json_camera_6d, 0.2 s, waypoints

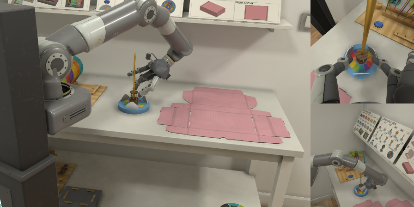R -75 -66 1547, -71 70 7, -34 -43 84, 55, tips 0 -40 176, 30 125 157, 0 38 178, -30 125 157. Base. Camera 666, 5 -91 -41
{"arm": {"position": [-0.075, -0.066, 1.547], "rotation": [-0.618, -0.573, -0.538, -0.335, -0.427, 0.840], "gripper": 0.055, "thumb": [0.000, -0.040, 0.176], "index": [0.030, 0.125, 0.157], "middle": [0.000, 0.038, 0.178], "ring": [-0.030, 0.125, 0.157]}, "base": [0.000, 0.000, 0.000]}

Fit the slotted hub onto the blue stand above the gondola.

{"arm": {"position": [-0.074, -0.067, 1.546], "rotation": [-0.617, -0.572, -0.541, -0.339, -0.427, 0.838], "gripper": 0.057, "thumb": [0.000, -0.042, 0.176], "index": [0.030, 0.125, 0.157], "middle": [0.000, 0.040, 0.178], "ring": [-0.030, 0.124, 0.157]}, "base": [0.000, 0.000, 0.000]}
